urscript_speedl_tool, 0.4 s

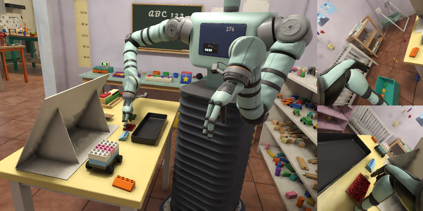R -129 432 938, 0 100 0, -19 0 -98, 54, tips 12 -6 104, 13 84 105, 5 37 62. L 154 213 473, 0 100 0, 61 0 79, 81, tips 13 10 103, 18 -89 104, 3 -90 105. Base. Camera 457, 2 33 94, 100 -5 0

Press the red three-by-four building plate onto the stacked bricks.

speedl(in_tool([0.000, -0.002, 0.042, 0.00, 0.00, 0.00]), a=5) # right
rq_move(87) # right
set_thumb([0.000, 0.000, 0.000]) # right
set_index([0.000, 0.000, 0.000]) # right
set_middle([0.000, 0.000, 0.000]) # right
speedl(in_tool([-0.001, 0.000, 0.000, 0.00, 0.00, 0.00]), a=5) # left
rq_move(0) # left
set_thumb([0.000, 0.000, 0.000]) # left
set_index([0.000, 0.000, 0.000]) # left
set_middle([0.000, 0.000, 0.000]) # left
set_base([0.000, 0.000, 0.000])
